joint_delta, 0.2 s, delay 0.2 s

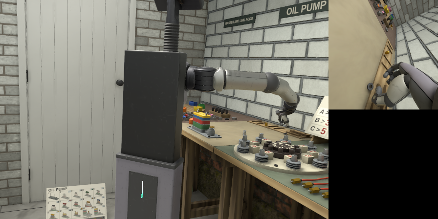R joints 96 67 58 52 -40 -37 -70, 569 -504 892, 16 -21 -96, 89 46 5, 17, tips 14 19 90, 14 60 91, 5 37 63, -8 34 56. Torso joints 776. Base. Camera -1117 -467 1203, 91 38 -16, 39 -92 6

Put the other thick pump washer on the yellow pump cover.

R390436586332614393265501t500500500i500500501m500500500r500500500 B500500500
